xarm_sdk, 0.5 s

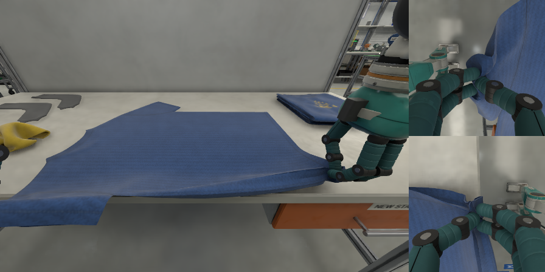R 392 -245 867, 0 -1 -100, -100 -1 0, 0, tips 0 -5 142, 12 7 145, -12 6 144. L 287 245 916, 0 -1 -100, 100 0 0, 0, tips 0 6 143, 12 -5 145, -12 -6 144. Base. Head 0 32. Camera 198 0 1061, 85 0 -53, 0 -100 0
right.set_servo_cartesian([392.3, -245.4, 866.7, -179.7, -0.6, -89.2])
right.set_gripper_position(0)
right.move_thumb(0.0, -4.8, 142.0)
right.move_index(11.5, 7.3, 144.7)
right.move_middle(-11.5, 6.2, 144.2)
left.set_servo_cartesian([287.3, 245.2, 916.5, -179.9, 0.7, 90.1])
left.set_gripper_position(0)
left.move_thumb(0.0, 6.3, 142.6)
left.move_index(11.5, -4.7, 144.5)
left.move_middle(-11.5, -6.2, 144.4)
base.move(0.0, 0.0, 0.0)
head.move(-0.1, 32.1)

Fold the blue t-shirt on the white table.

right.set_servo_cartesian([405.8, -245.5, 881.1, -179.8, -0.6, -89.2])
right.move_thumb(0.0, 18.0, 127.0)
right.move_index(11.5, -12.2, 134.7)
right.move_middle(-11.5, -12.1, 134.3)
left.set_servo_cartesian([329.5, 245.9, 951.0, -179.9, 0.7, 90.2])
left.move_thumb(0.0, -17.4, 127.7)
left.move_index(11.5, 14.0, 134.5)
left.move_middle(-11.5, 12.8, 134.4)
base.move(0.0, 0.1, 0.0)
